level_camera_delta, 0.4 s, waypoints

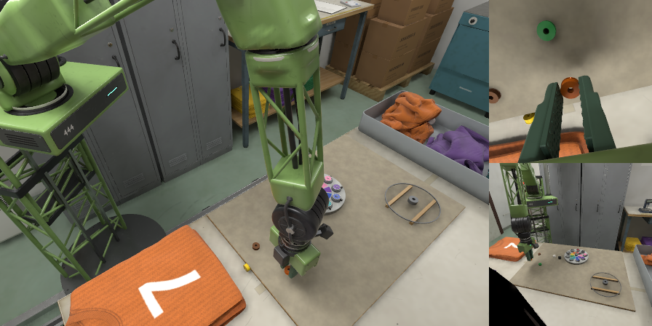R 104 687 344, 0 100 0, 59 0 -81, 20. Base. Camera 741, 0 68 73, 100 1 0

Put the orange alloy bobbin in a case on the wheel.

R519474582500500500495 B500500500
